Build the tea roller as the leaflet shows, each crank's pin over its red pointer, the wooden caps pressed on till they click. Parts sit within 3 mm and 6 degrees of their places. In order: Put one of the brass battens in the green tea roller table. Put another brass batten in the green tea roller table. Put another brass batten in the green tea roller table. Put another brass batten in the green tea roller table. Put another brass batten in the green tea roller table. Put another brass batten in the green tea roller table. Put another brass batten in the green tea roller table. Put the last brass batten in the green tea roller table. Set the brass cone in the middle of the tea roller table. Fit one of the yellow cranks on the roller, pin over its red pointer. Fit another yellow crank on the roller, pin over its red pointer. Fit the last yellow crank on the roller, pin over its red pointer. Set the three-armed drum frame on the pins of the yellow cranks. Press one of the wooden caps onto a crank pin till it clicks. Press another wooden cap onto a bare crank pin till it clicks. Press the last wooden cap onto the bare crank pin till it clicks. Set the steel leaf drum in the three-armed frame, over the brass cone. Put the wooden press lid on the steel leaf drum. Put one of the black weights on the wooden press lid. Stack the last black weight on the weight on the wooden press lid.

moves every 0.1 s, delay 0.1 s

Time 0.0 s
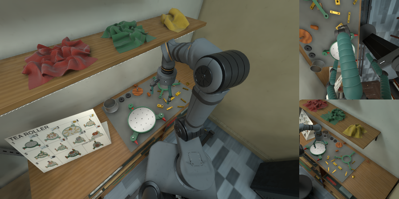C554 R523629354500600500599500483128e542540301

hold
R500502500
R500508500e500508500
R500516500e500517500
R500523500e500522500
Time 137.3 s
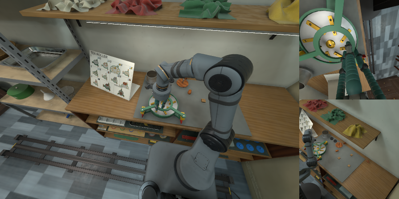C554 R517647342500600500527500404030e553546305

R500504500
R500504500
R500504500
R500504500
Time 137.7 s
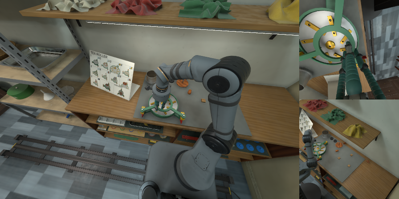C554 R517649343500600500527500404030e553547305

R500503500
R500502500
hold
hold
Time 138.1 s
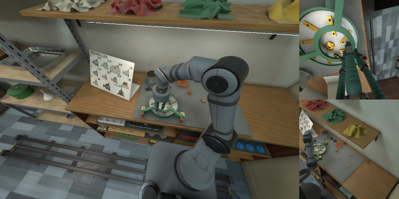C554 R517651343500600500527500404030e552548305

hold
R500500500500500500510
R500500500500500500508
hold
hold
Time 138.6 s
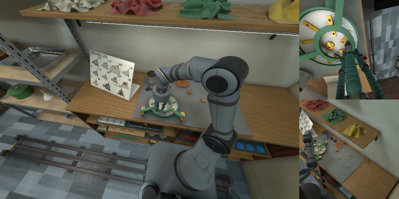C554 R517651343500600500527500404038e552548306

hold
hold
R500493499
R501484500
R506476504
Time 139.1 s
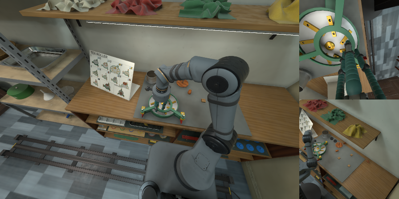C554 R517650342500600500527500404038e553547305

R514475508501498499500
R527485517502496499500
R538497525503495498503
R544504528503495497500
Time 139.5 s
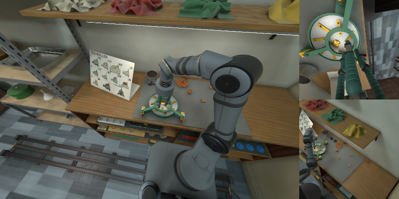C554 R524641347501600502530502405038e558545303

R544505528503495497500
R544504529503494497500
R545504529504494497500
R545505529504494497500
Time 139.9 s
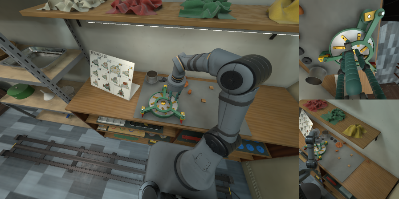C554 R543643359504600506538504408041e564546306

R544504528504495498500
R544504528504495497500
R544503529504494497500
R543504528504494497500
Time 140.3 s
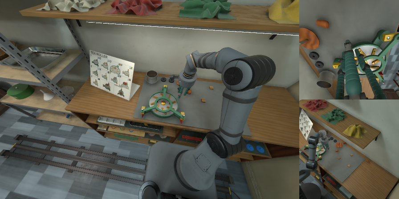C554 R562645371507599512546507411041e571548310

R542504527504495497500
R536504524503496498500
R528505519503497498500
R517508512502498499500
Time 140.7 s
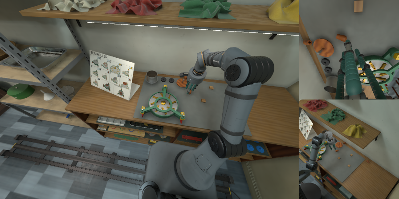C554 R580646382509598516553509416041e577551316

R507510506501499499500
R502509504
R500506502
R500502500
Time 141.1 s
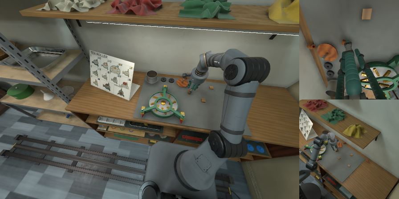C554 R585650386510598518555510417041e579554319

hold
hold
hold
R500505501501499500500
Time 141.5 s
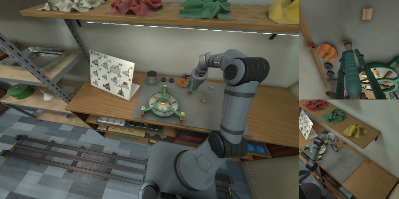C554 R585651386510598518555510417041e579554319

R500510502502498500500
R501516504
R501520504501499500500
R502518504e503511506
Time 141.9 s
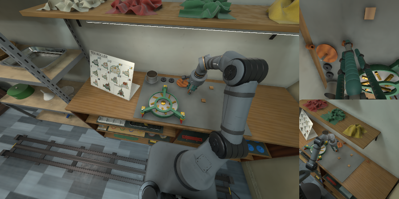C554 R585655387510598520557511418041e579555320

R502512503
R501506501
R499503501
hold
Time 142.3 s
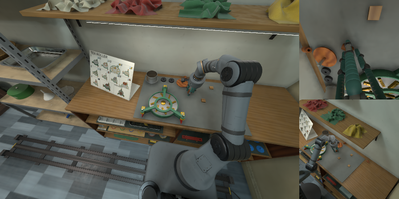C554 R585661388509597520557511419041e580559323

hold
R500500500500500500477
hold
R500500500
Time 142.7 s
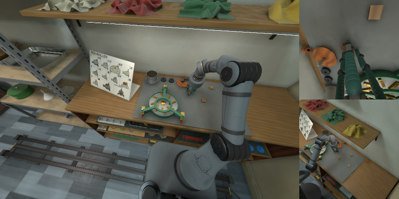C554 R585661388509597520557512419040e580559323

hold
hold
hold
hold
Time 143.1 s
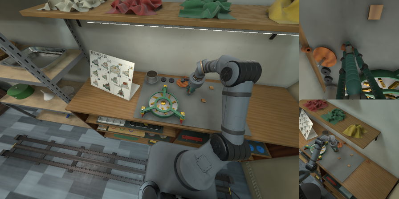C554 R585661388509597520557512419030e580559323

hold
hold
hold
R499492498
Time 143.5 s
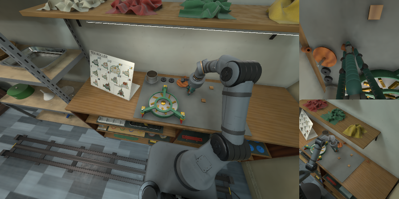C554 R585661388509597520557512419029e580559323

R498483496
R495474493499500500500
R490468490497501501500
R479466485493501504500
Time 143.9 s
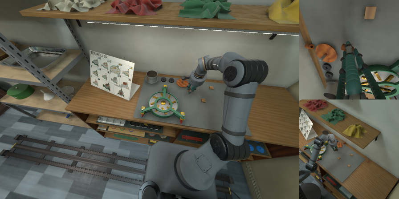C554 R584652386509598520557511418029e579555319

R469469480489502507500
R463479479486503508500
R459490479484504509500
R458496480484504510500
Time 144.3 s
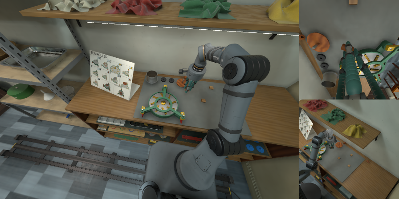C554 R571641378500600504553503415029e576551318

R458497480484503510500
R459497479484503510500
R459498480484504510500
R459498480485504510500
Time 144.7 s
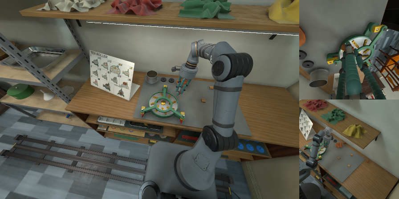C554 R553640369485597481549491413029e570554325

R459497480485503510500
R460496480485503510500
R460496481484504510500
R460496481485504510500
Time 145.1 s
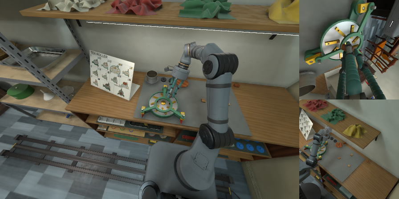C554 R535638360470587461546478414029e565557332

R460496481485503510500
R460495480485503511500
R460495481485504510500e491514511
R461495481485504510500
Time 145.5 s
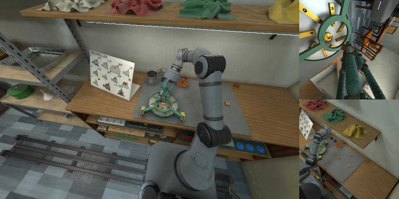C554 R517636352456571445547465419029e560562338

R461495481485504510500
R460495482485504510500
R461495483486503509500
R467497485488503508500
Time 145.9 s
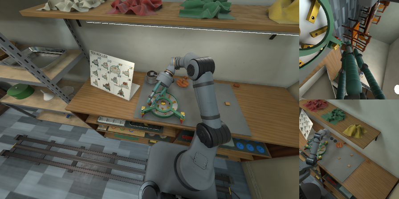C554 R500634344444549434548454425029e555568342

R475499488490503507500
R485505493494502504500
R493510497497501502500
R498509499
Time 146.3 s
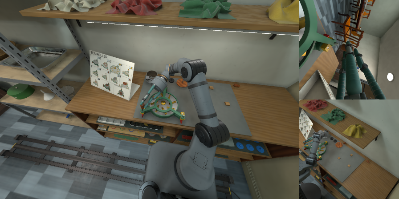C554 R490635339438536430550449430029e550573345

R500505500
R500502500
R500501500
hold
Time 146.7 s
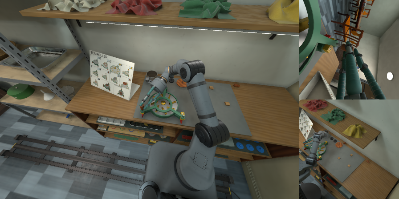C554 R490637339438535430550449430029e549575346

hold
R500501500
R500502499501500500500
R500503499
R500504498501500500500
R500504499501500500500
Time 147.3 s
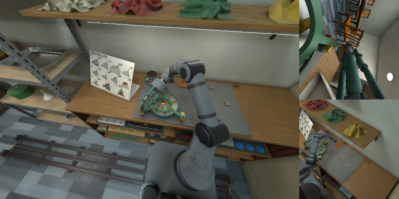C554 R490638339438536430550449430029e549575346

R500504500
R500504500
R500505500
R500505500
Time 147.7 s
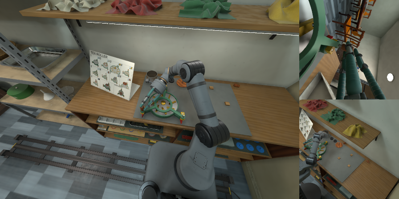C554 R490640338438537431550450429029e549575346

R500505500
R500504500
R500504500
R500504500
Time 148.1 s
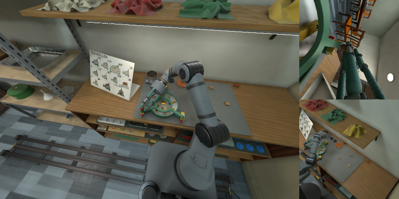C554 R490642338438536430550450429029e549576347

R500503500
hold
hold
R500503500
R500505500
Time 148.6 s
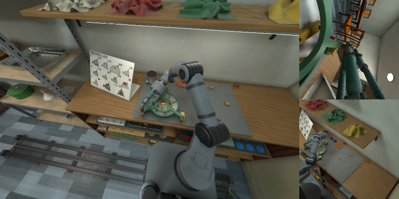C554 R490643338438536430550450429029e549577348

R500506500
R500508500501500499500
R500509500
hold
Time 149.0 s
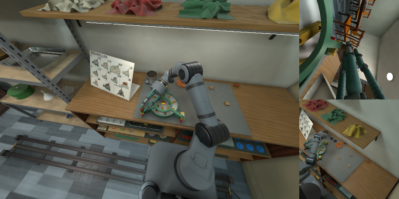C554 R489643339437535430550450429029e548578348

hold
R500506500
R500504500
R500502500
R500501500501499499511
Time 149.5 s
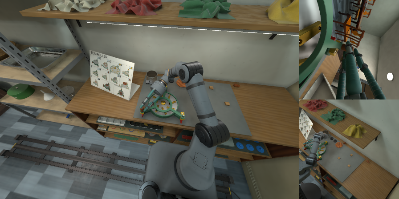C554 R490643338437536431550450429029e549577348

hold
R500500500500500500500
hold
R500500500
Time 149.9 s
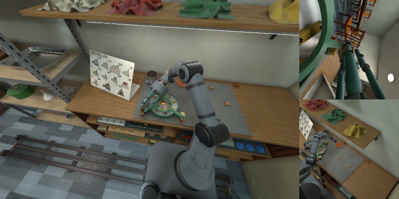C554 R490643338438537430550450429041e549577347

hold
hold
hold
R505497505
R510494511
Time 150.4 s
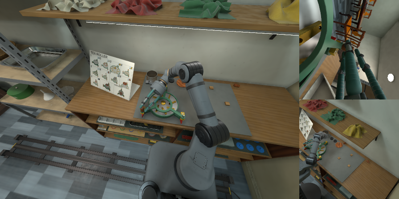C554 R490643338438537430550450429041e549577348

R517492517502500498500
R522493519505500496500
R523496515508500493500
R522499509511500490500
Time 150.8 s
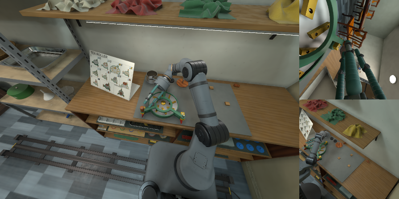C554 R498640346440543433547452426041e553576348

R520502506513500488500
R521502506513499488500
R521502506513499488500e506482480
R521502507513500488500
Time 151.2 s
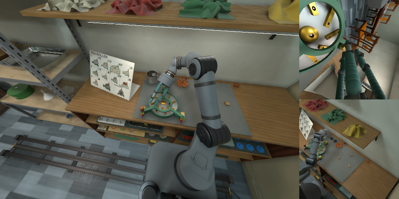C554 R507641349449564443540459418041e556566342

R521502507513500488500
R521502507513500488500
R521502507513500488500
R522501507513499488500
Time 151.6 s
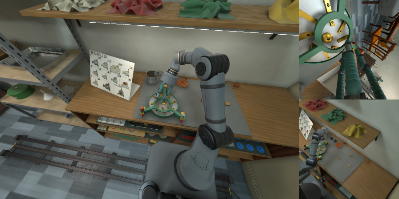C554 R517641352462582458533469411041e559559332

R521501507513499488500
R521501508513500488500
R521501508513500488500
R521500507513500489500
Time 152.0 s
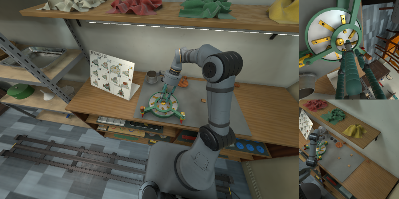C554 R526642356478594475529482406041e560552323

R520500507512500489500
R519500507511500490500
R516501506509500491500
R512501504507500493500
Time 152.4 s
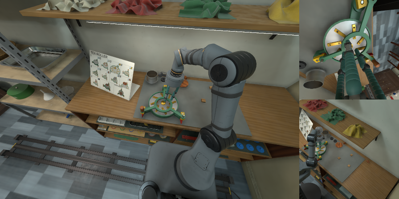C554 R534642359493599493528495404041e561548314

R509500503505499495500
R507499503504499496500
hold
R500500500501500499500
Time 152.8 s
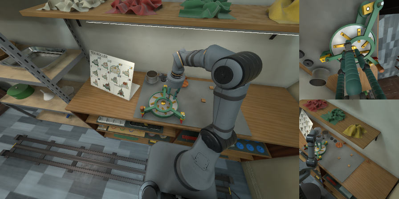C554 R538642360500600500528500404041e561546310

hold
R500500500
B500499500
B500491500
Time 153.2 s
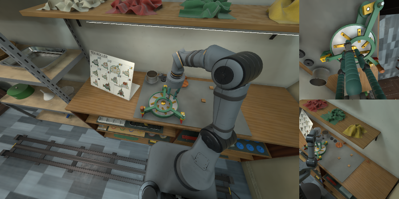C554 R538642360500600501528500404041e561546310

B500477501
B501462502
B501451503
B500446503
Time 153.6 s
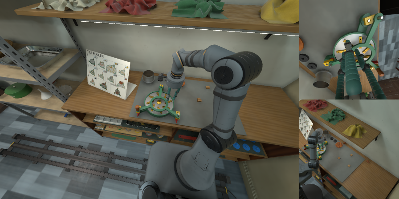C554 R538642360501600500528500404041e559546311

B500449502
R499500500 B501458502
B501472502
B500488501
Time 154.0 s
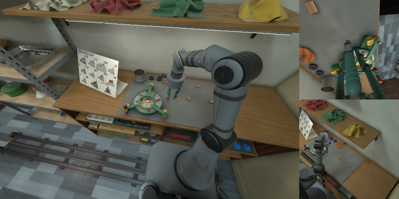C554 R538642360500600501528501404041e559546310

hold
hold
hold
hold
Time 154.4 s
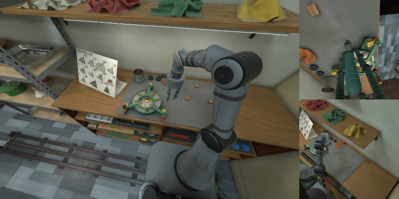C554 R538642360500600501528500404041e562546310

hold
hold
hold
hold
R507500503501501500523
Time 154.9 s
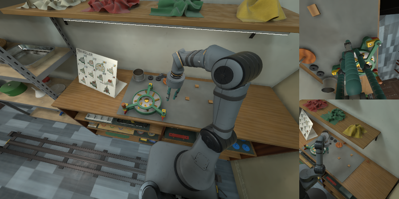C554 R538642360500600500528500404041e561546310

R516501506503502500500
R527502510504503500500
R535503512505504500500
R543503516507505500500
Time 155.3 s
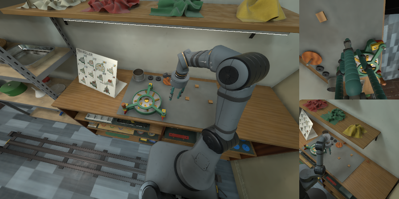C554 R546642363500600505525505403056e564546309

R548503518508505500500
R551503519508505500500
R550504519508506500500
R550504519508506500500
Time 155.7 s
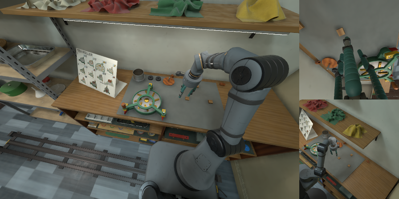C554 R567644371501599516517516403064e573546307

R550503519508506500500
R550502519509506500500
R550503519509505500500
R550503519508505500500
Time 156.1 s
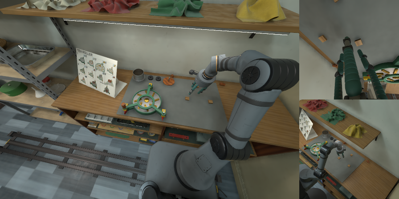C554 R589645379502596528508527404064e583547306

R551503519508506500500
R550503519509506499500
R550503519509506499500
R550502518509506500500
